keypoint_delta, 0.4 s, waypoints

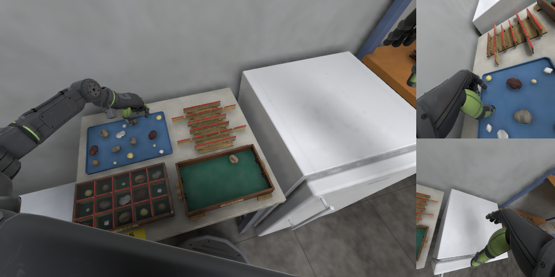R 345 215 316, 0 100 0, 20 0 98, 96, tips 15 -12 123, 21 106 124, 4 106 125, -13 107 122, -28 104 102. L -268 607 498, 0 100 0, -76 0 -65, 29, tips 15 -17 125, 15 -77 126, 6 -44 74, -10 -40 66, -22 -39 59. Base. Head 12 56. Camera 658, 0 83 56, 100 0 0

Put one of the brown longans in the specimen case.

R500500500 L468503514497500497503500504t500500500i500500500m500501499r500500500l500500500 B500500500
